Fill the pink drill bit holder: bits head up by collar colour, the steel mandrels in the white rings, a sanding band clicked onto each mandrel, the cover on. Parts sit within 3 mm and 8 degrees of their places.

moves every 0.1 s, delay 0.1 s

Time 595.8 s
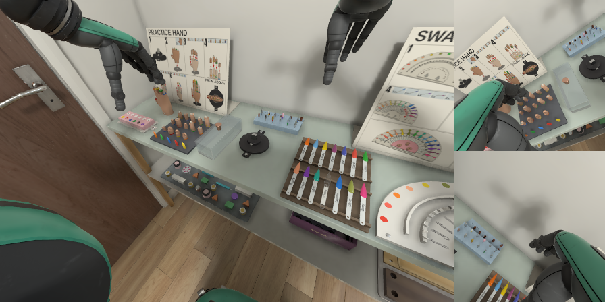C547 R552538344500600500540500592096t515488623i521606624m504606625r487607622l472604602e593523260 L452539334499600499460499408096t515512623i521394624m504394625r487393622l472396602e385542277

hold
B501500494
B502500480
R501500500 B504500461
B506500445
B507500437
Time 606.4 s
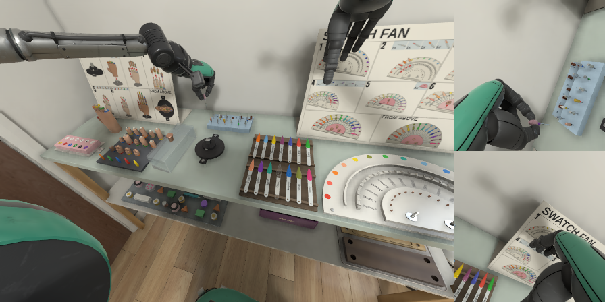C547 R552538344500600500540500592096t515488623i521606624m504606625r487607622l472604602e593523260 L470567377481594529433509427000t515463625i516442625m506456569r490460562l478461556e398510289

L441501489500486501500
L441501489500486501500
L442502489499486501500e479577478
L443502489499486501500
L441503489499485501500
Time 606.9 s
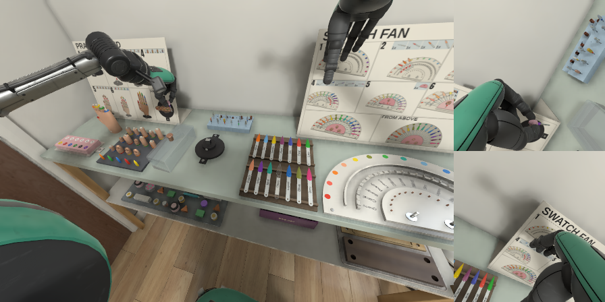C547 R552538344500600500540500592096t515488623i521606624m504606625r487607622l472604602e593523260 L441567371475594524451509413000t515463625i516442625m506456569r490460562l478461556e385544276

L441501489499485501500
L441501489499485501500
L441501489499485502500
L440501489499485502500
L440501489499486501500
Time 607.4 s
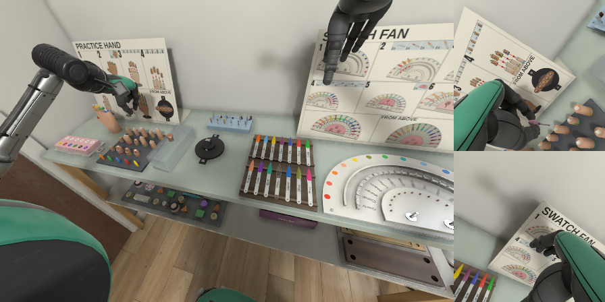C547 R552538344500600500540500592096t515488623i521606624m504606625r487607622l472604602e593523260 L413567365470594517473509404000t515463625i516442625m506456569r490460562l478461556e387564267

L441501489499486501500
L441501489499487501500e500509486
L441501489499487501500e499506488
L441501489500488501500e499505489
L442503489500488501500
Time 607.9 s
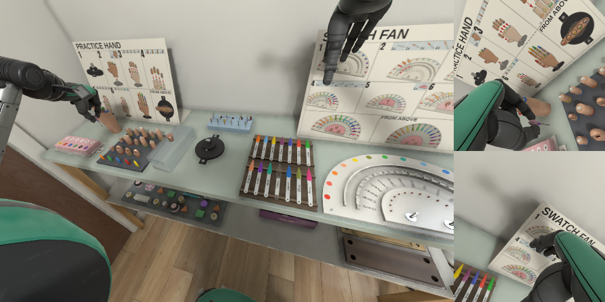C547 R552538344500600500540500592096t515488623i521606624m504606625r487607622l472604602e593523260 L384567359467594509495508400000t515463625i516442625m506456569r490460562l478461556e387569261

L447507490500490501500
L456512491499492501500
L472516494500495501500
L487516497500497501500
L497512499
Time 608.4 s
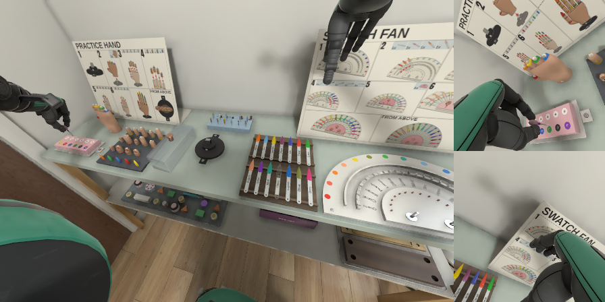C547 R552538344500600500540500592096t515488623i521606624m504606625r487607622l472604602e593523260 L363572355466594505508508401000t515463625i516442625m506456569r490460562l478461556e388572257

hold
hold
hold
hold
L500502504
L500505508
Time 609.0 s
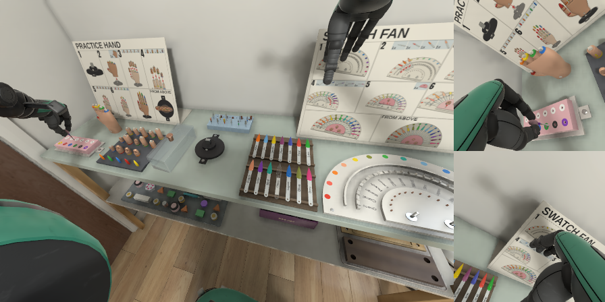C547 R552538344500600500540500592096t515488623i521606624m504606625r487607622l472604602e593523260 L362575355465594504509508401000t515463625i516442625m506456569r490460562l478461556e388572257

L500513508500501500500
L500521505
L500523501
L500518500
L500509500
